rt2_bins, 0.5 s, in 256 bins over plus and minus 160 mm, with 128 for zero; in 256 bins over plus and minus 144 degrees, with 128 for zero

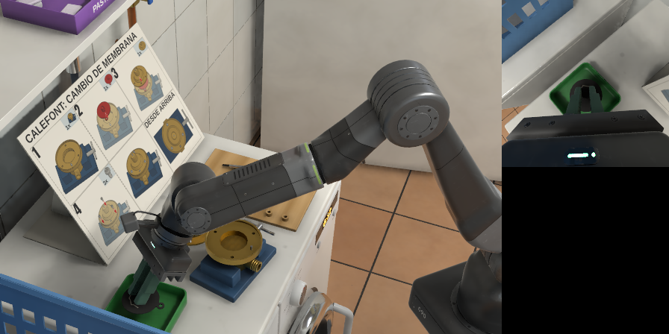R 719 -179 61, 51 6 -86, 12 -99 0, 15. Camera 923 725 1152, -31 -68 -66, -91 40 1

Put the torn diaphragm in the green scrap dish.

0 128 129 103 128 128 128 177
